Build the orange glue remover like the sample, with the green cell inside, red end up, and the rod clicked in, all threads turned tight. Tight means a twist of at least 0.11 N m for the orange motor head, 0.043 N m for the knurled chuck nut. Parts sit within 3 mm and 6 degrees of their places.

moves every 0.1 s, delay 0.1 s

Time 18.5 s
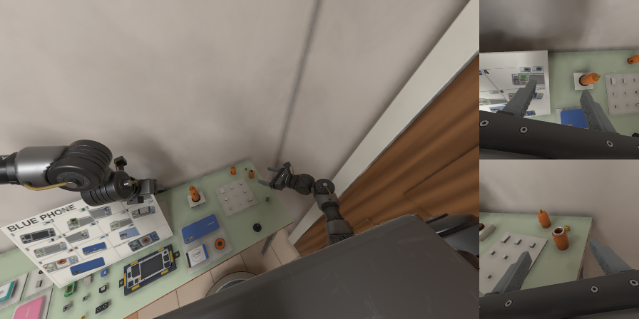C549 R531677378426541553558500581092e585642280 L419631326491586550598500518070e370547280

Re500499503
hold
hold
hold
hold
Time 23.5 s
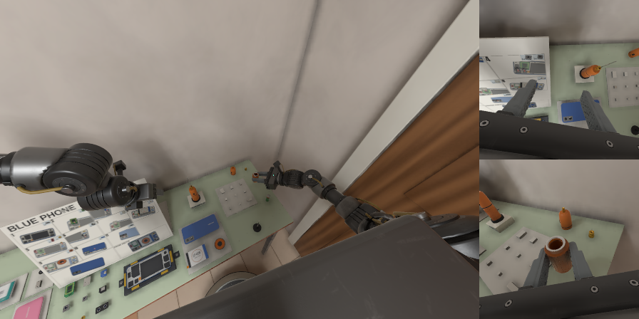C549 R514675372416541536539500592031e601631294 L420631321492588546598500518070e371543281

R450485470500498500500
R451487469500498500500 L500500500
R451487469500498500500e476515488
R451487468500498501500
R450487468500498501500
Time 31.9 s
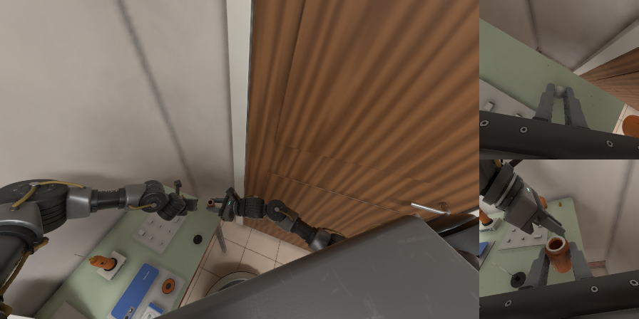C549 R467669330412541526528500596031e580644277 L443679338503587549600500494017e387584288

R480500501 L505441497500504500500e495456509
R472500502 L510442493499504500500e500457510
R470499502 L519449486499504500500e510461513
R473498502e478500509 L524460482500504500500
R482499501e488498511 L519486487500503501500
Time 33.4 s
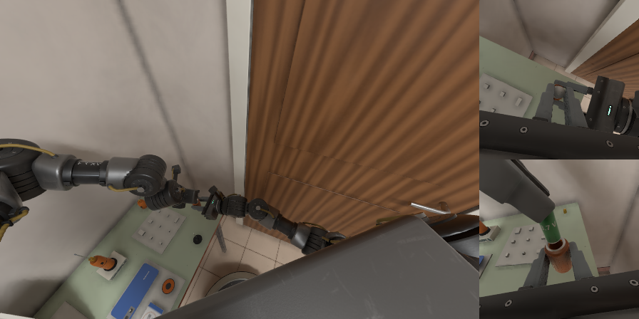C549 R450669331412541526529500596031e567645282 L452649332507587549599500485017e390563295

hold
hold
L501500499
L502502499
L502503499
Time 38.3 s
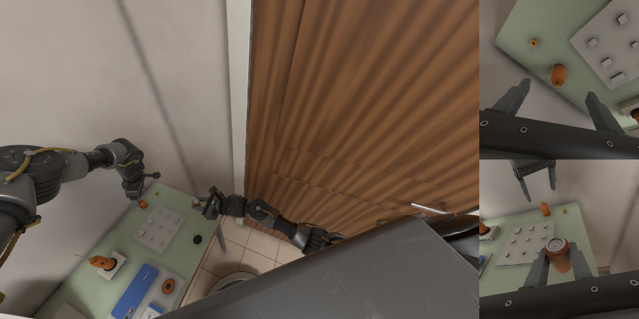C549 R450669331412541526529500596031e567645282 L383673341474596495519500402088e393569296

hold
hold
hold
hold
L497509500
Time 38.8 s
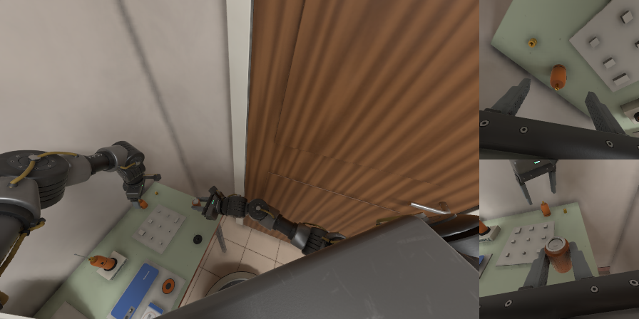C549 R450669331412541526529500596031e567645282 L382675341474596495518500402088e393571296

L494518500
L493523499
L493522500
L495520499
L496515499
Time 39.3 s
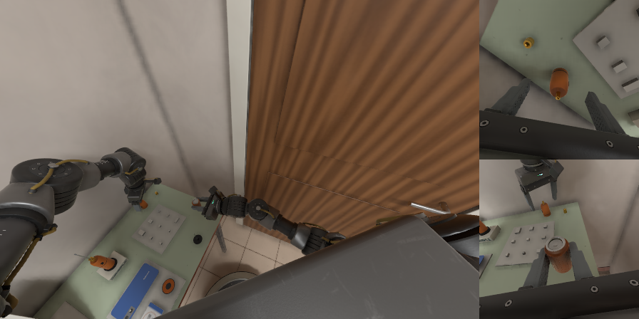C549 R450669331412541526529500596031e567645282 L380684340474596495518500402088e396578296

L497509499
hold
hold
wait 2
L501500500500500500460
L501500500500500500460
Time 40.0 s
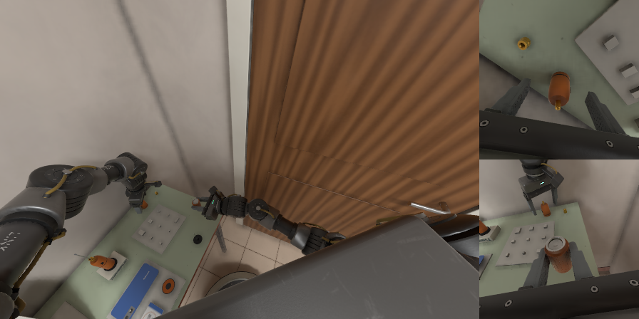C549 R450669331412541526529500596031e567645282 L378688340474596495518500402088e398582296

L500500500500500500460
L500499500500500500460
L500499500500500500460
L500500500500500500460
L500500500500500500460
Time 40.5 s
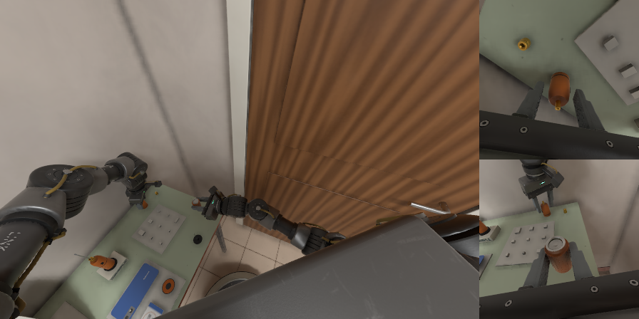C549 R450669331412541526529500596031e567645282 L379688340474596495518500402048e398582296

L500500500500500500460
L500500500500500500460
L500500499500500500460
L500500500500500500470
hold
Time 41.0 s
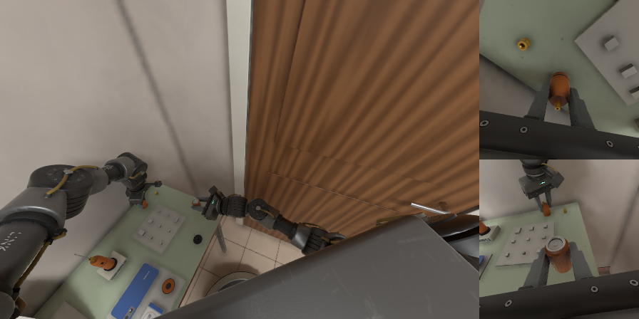C549 R450669331412541526529500596031e567645282 L379688340474596495518500402029e398582296

L500498500
L501488499500499500500
L503476499501496499500
L513472495502483497500
L523475492504468495500
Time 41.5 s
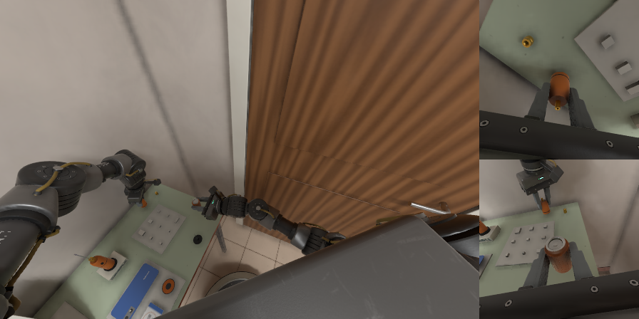C549 R450669331412541526528500596031e567645282 L380681340475597495524501403029e393576295

L531480490504459495500
L533484489503455495500
L533488489501454495500e497498499
L534490489499453496500e502493502
L534490490498453497500e502491503
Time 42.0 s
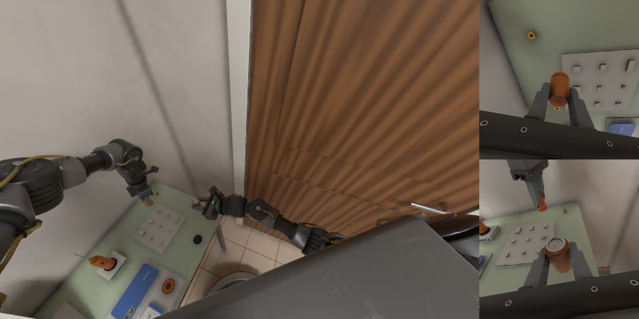C549 R450669331412541526528500596031e567645282 L394673335489599488581502441029e390573293

L534490490497454498500e500492502
L533490491496454499500e500493501
L533490491496453500500e498494501
L532488492496453501500e496494500
L531488493496454502500e494497497
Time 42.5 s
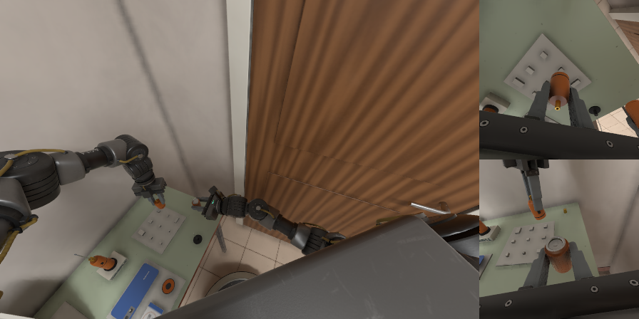C549 R450669331412541526528500596031e567645282 L412667331506598481597498523029e390569294

L530487494496453503500e494497497
L528488495496454504500e494498496
L528486497497453504500e494498497
L528486498498453504500e495497498
L526485500500453504500e493498495
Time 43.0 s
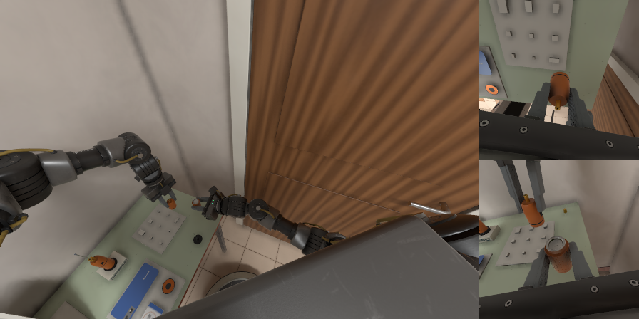C549 R450669331412541526528500596031e567645282 L430660328517598486538507592029e386567292

L525484501501453504500e495502496
L524484502503454503500e497504497
L523484503505453502500e499503499
L522484504506453500500e502498502
L522484504506454498500e505491505
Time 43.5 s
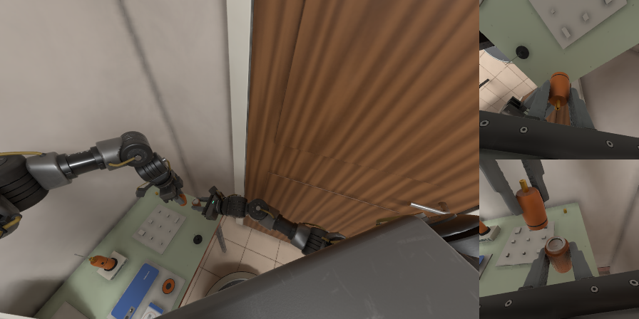C549 R450669331412541526528500596031e567645282 L443651329515599506453502588029e385567292

L521488504506457496500e508495506
L519494503505461495500e511498507
L512505502503475496500e510499506
L505514501502489498500e506503503
L501512500
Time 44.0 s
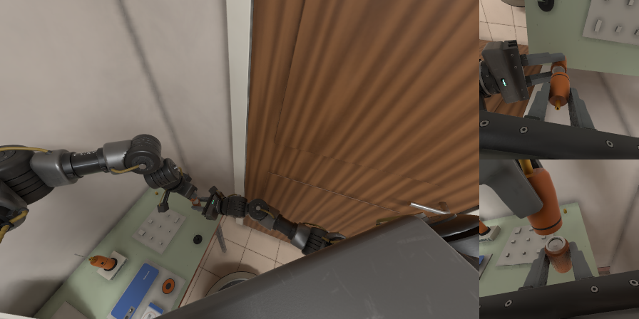C549 R450669331412541526529500596031e567645282 L452648331512597523411500545029e389566295

hold
L499500500
hold
L500500500500500500505
L501502500
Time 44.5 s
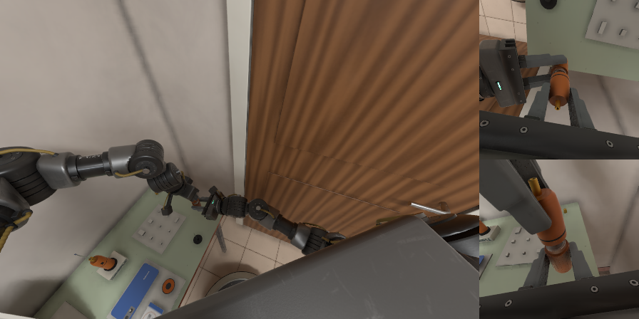C549 R450669331412541526528500596031e567645282 L452651331512596524410500543029e389567295

L502503499
L501504499
L500504499
L500504500
L500503500
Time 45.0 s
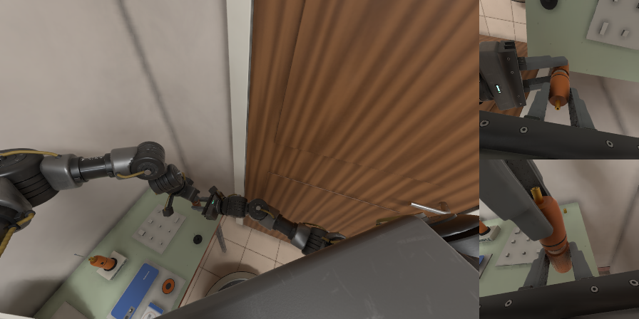C549 R450669331412541526529500596031e567645282 L452653331512596524410500543029e390568294

L500503500
L500503499500502500500
L500502499500514500500
L500500500500527500500
L500500500500534500500
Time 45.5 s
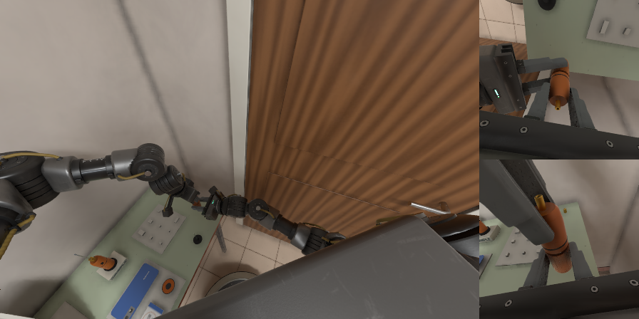C549 R450669331412541526529500596031e567645282 L452655331514596523413500550029e388569294

L500500500500535500500
L500500500500535500500e499491501
L500500500500533500500
L500500500501521501500
hold
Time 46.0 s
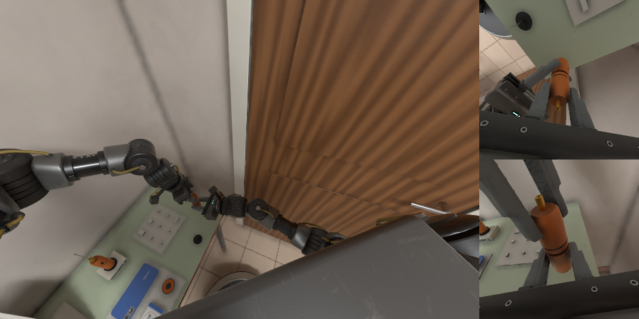C549 R450669331413541526529500596031e567645282 L452655331526596510463501593029e387566293

L500500499500501500500
hold
hold
L500501500500500500513
hold
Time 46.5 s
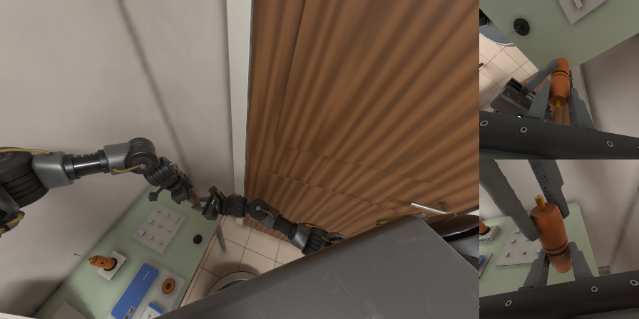C549 R450669331413541526528500596031e567645282 L452655331526596509466500594029e387566293

L500500500
hold
L500499500500500501500
L500500500498500505500
L501501500496500509500
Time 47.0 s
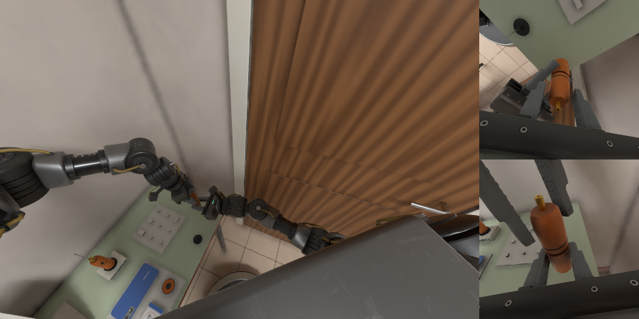C549 R450669331412541526529500596031e567645282 L452655331525596509466500594042e387566293

L502501500495500515500
L501500500494496518500
L501499501494479513500
L500499500496460506500e520494509
L499500499498451502500
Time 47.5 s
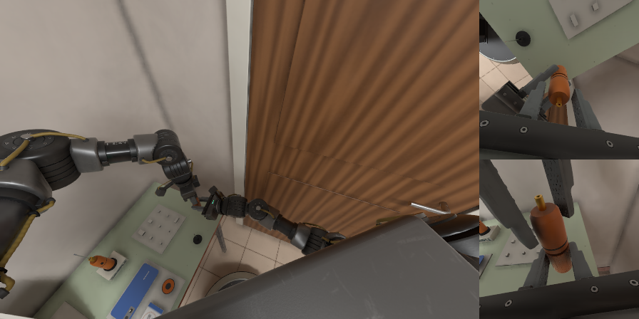C549 R450669331412541526529500596031e566645282 L452655331502600501454500589042e402562302

L499500499500449501500e503498501
L499501499500452500500e501498501
L500500500500455500500
L501500500500464500500
L500499500500475500500
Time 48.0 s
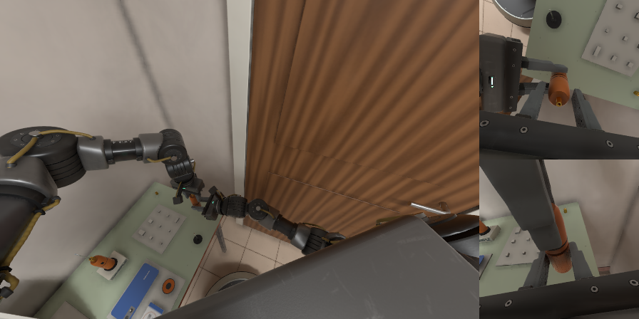C549 R450669331412541526529500596031e567645282 L452655331500600500401500513042e404563303

L500500500500487500500
hold
hold
L500499500
hold
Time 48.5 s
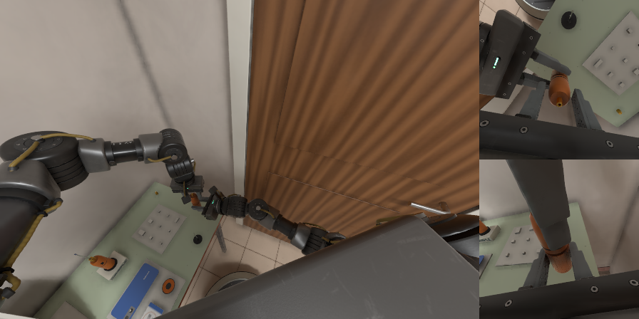C549 R450669331412541526529500596031e567645282 L453655331500600500400500496042e405564302

hold
hold
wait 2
L500499499
L500498499500500499482
hold
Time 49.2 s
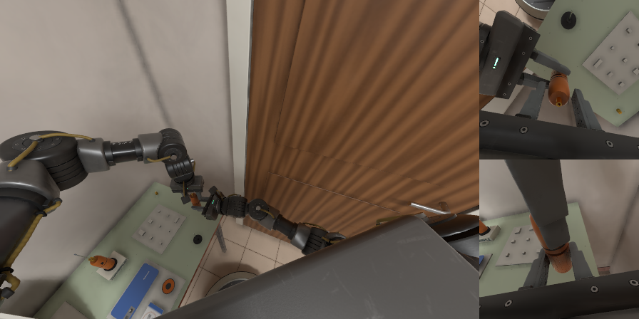C549 R450669331412541526529500596031e567645282 L452655331500600500400500497042e404563302

hold
hold
hold
hold
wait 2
L500500500500522500500
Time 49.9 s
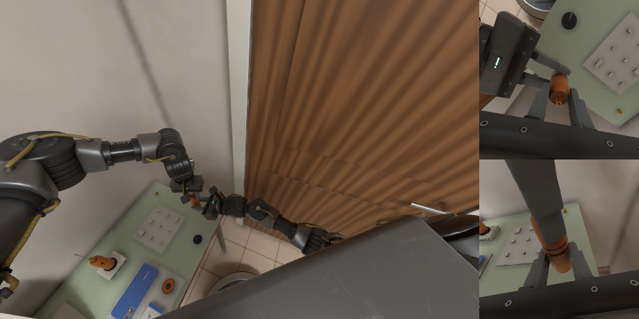C549 R450669331412541526528500596031e567645282 L452655331501600500400501497029e404563302

L500500500501544501500e505488503
L500500500501553501500
L500500499500553500500
R500500500500500500500 L500500499500554500500e505487503
L500500500501554500500
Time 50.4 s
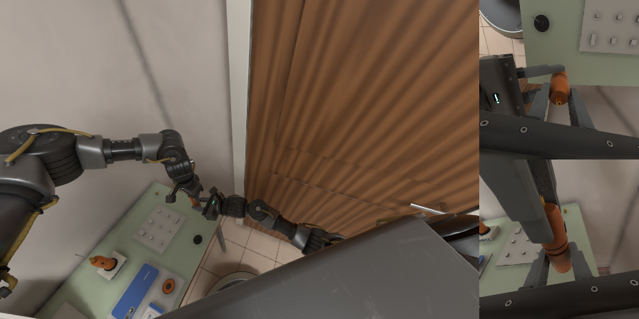C549 R450669331412541526529500596031e567645282 L452655331501600500422501563029e405559303

L500500500501554500500
L500500500500554501500e507485504
L500500499501554501500
L500500499501554500500
L500500499500554500500
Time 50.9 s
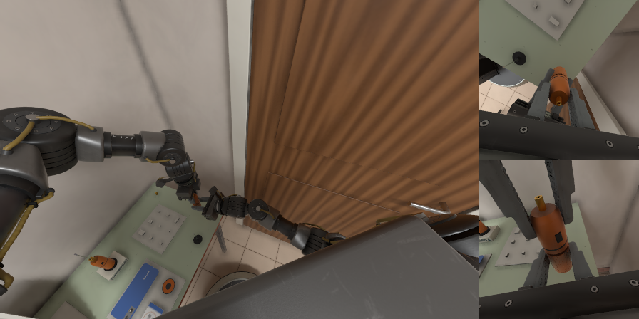C549 R450669331412540526528499596031e567645282 L452655331501600500521500598029e409550304

R500499500 L500500500500553500500e509486502
L500500500501553500500
L500500500501554500500e505494501
L500500499501554500500
L500500499500553500500e500502500
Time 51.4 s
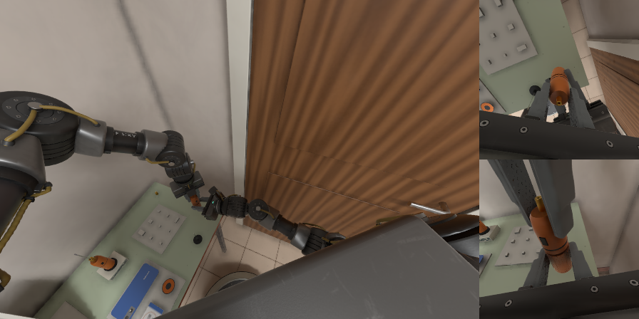C549 R450669331412541526529500596031e567645282 L452655331500600500590500544029e412546305

L500500499500553500500
L500500499500553500500e497501499
L500500499500554500500
L500500499500554500500e500500500
L500500500500554500500e498502500
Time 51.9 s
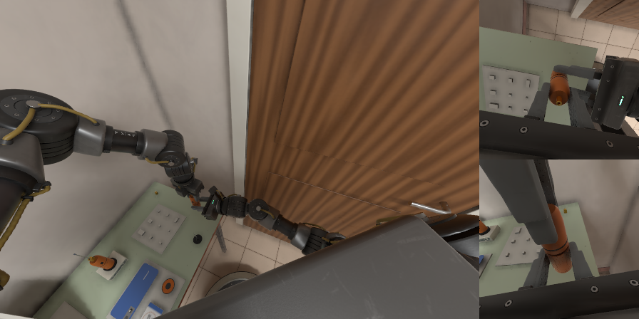C549 R450668331412541526528500596031e567645282 L453654331500600500586500449029e412544305

L500500500500554500500e498503500
L499501499500554500500e500501500
L499501499500554500500e500499500
L500500499500554500500e500500500
L500500500500554501500e500498500
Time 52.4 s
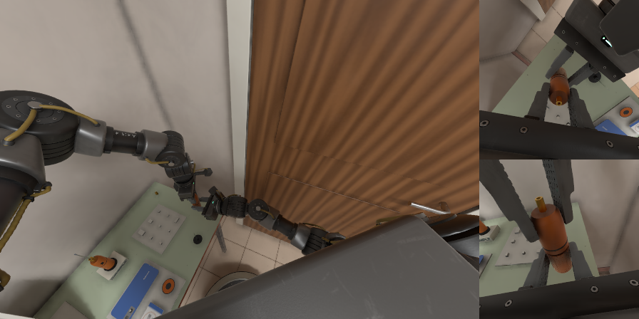C549 R450669331412541526528500596031e567645282 L452655331501600500493500400029e412545305

L500500500501553500500
L500500500501550500500
L500500500500531500500
L500500500500512500500
hold
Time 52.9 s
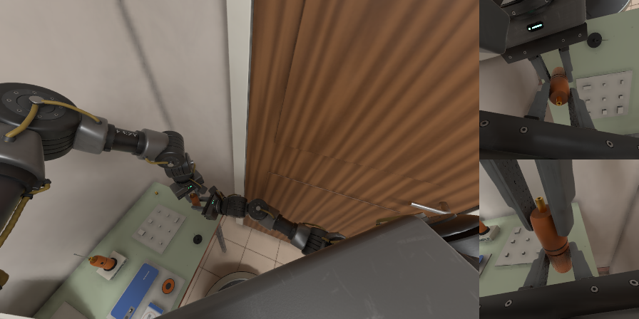C549 R450669331412541526529500596031e567645282 L452655331501600500426501433029e414543305

hold
L499500500500499500511
hold
hold
hold
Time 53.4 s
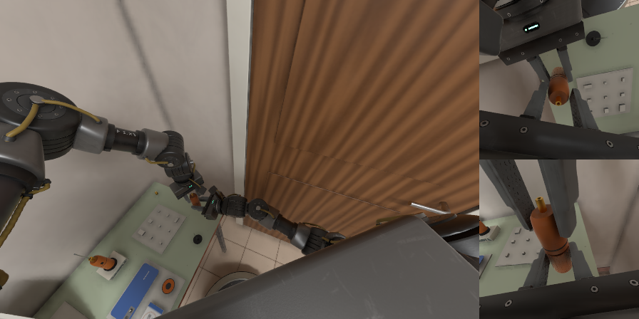C549 R450668331412541526529500596031e567645282 L452655331501600500425500434040e414542305

L501500499500497500500
L501500499500479500500
L500500500500459500500
L500500500500450500500
L500500500500448500500
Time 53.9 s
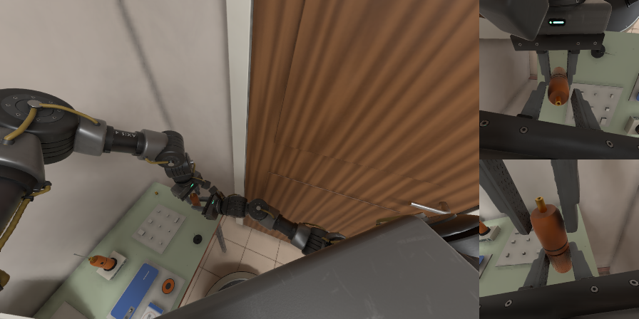C549 R450668331412540526529500596031e567645282 L452655331501600500457500410040e412545305

L500500500500447500500
L500500500500447500500
L500500499499448500500
L500499500500448500500e495509499
L500500500500448500500
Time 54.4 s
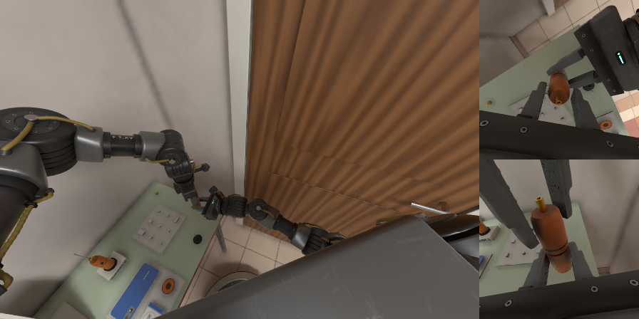C549 R450669331412540526529500596031e567645282 L452655331501600500559500419040e407553304

L500500500500448500500
L500501499500448500500
L500500500500448500500
L500500500499448500500
L500500500499448500500
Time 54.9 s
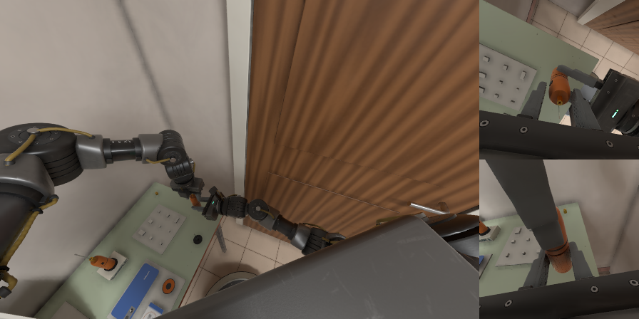C549 R450669331412540526529500596031e567645282 L452656331501600500600499503040e405561303

L500499500500448500500e498502499
L500500499500447500500e501498501
L500499500500448500500
L501500500500447500500e502499501
L500500499499448500500
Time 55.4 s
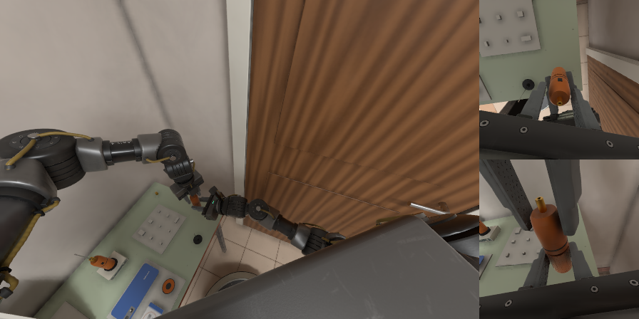C549 R450669331412540526529500596031e567645282 L452656331501600500554499584040e404562303

L500499500499448500500e500497500
L500500500500447500500e500500500
L500500500500448500500e500498500
L500500500500448500500e499499499
L500500499499448500500e499502499
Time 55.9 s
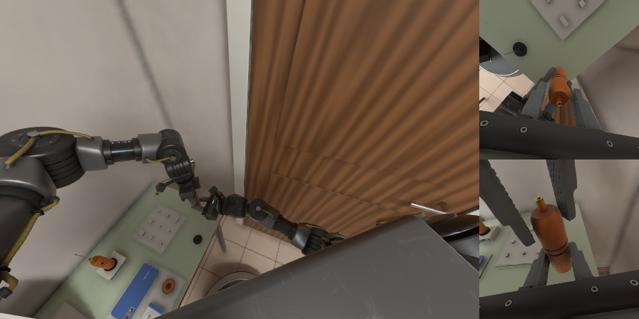C549 R450669331412540526529500596031e567645282 L452655331500600500461500592040e404561303

L501500500499448500500e501499500
L500500500500447500500
L500499500500448500500e498501499
L500500499500450500500e500498500
L500500500500461500500
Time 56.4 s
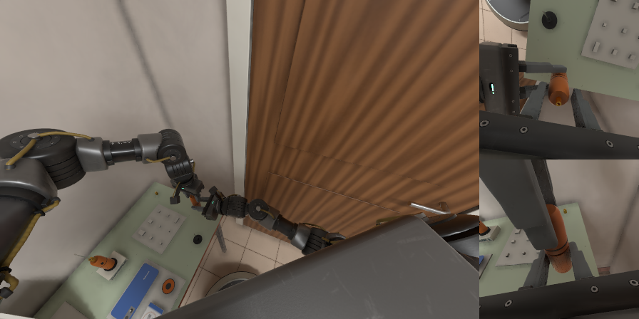C549 R450669331412540526529500596031e567645282 L452655331500600500404500528040e404562302

L500500499500475500500
L500500499500487500500
hold
hold
L500500500500500500484
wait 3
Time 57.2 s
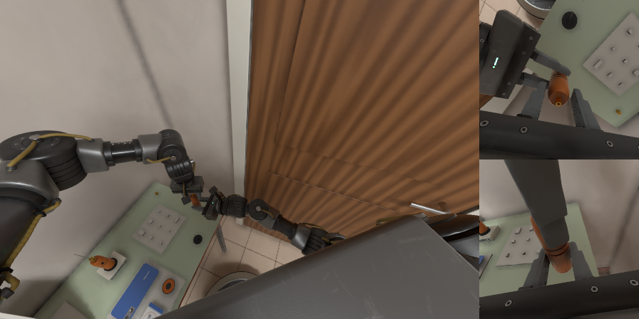C549 R450669331412540526529500596031e567645282 L452655330500600500400500495040e404563302

hold
hold
hold
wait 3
L500499500500523500500
L500500500500546500500e503489502
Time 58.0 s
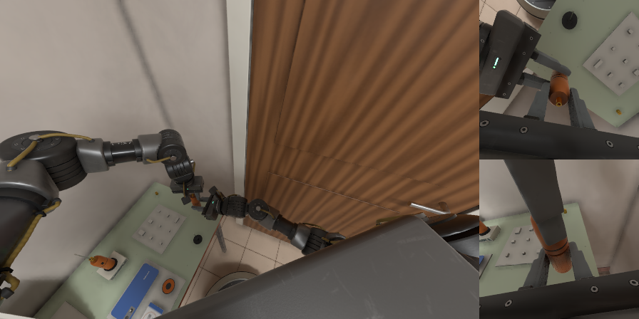C549 R450669331412541526529500596031e567645282 L452655330500600500400500495030e404563302

L500500500500555500500
L500500500500555500500e505486503
L500499500500554500500
L500499500501554500500
L500499500501555500500e507485502
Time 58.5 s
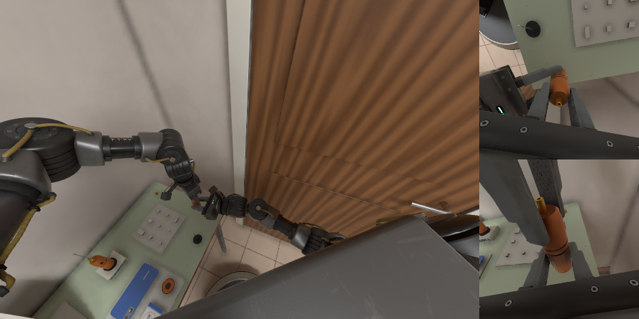C549 R450668331412540526529500596031e567645282 L452654331501600500438501578030e406556303

L500500499501556501500
L500500499501555501500
L501500499500555500500
L500500500500555500500e509485502
L500500500501555500500
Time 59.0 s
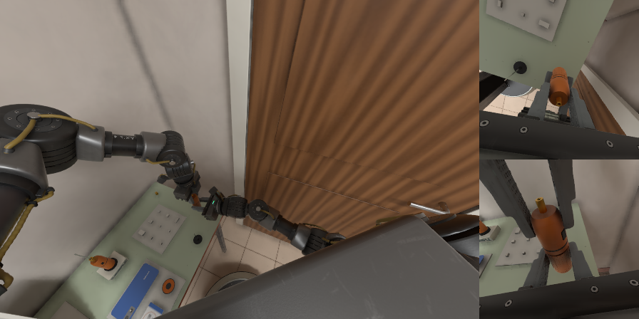C549 R450669331412540526528500596031e567645282 L452656331500600500534500594030e409550305

L500499500501555500500e506491501
L500499499500555500500e502495500
L500500499500555500500e500501500
L500500499500555500500e499502500
L500500500500554500500e499500500
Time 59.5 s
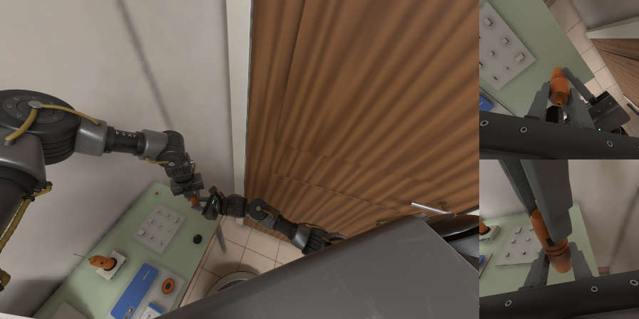C549 R450668331412540526528500596031e567645282 L452655331500600500600500510030e412546305

L500501499500554500500e500499500
L500500499500555500500e499500500
L500499499500555500500e496501499
L499500499500555500500e497500499
L499500499500555500500e500500500
